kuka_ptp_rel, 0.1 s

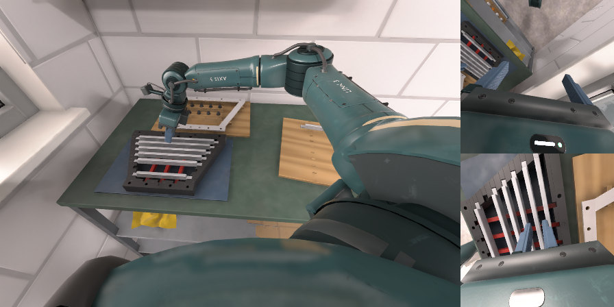R joints 90 36 -98 82 -88 62 -5, 576 -138 78, 21 26 -94, 77 -64 0, 21. L joints 134 48 -108 105 122 -98 55, 399 214 311, 0 0 -100, 0 100 0, 110. Torso joints 394. Base. Head -35 47. Camera 95 -46 471, 56 -39 -73, -57 -82 0

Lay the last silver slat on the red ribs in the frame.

R: PTP_REL {A1 1.05, A2 3.86, A3 -1.07, A4 3.17, A5 0.46, A6 -0.44, A7 -0.53}
R: GRIP(23.9)
L: PTP_REL {A1 -0.08, A2 0.16, A3 -0.06, A4 0.21, A5 -0.12, A6 0.14, A7 0.02}
SET_torso({t1 1.3})
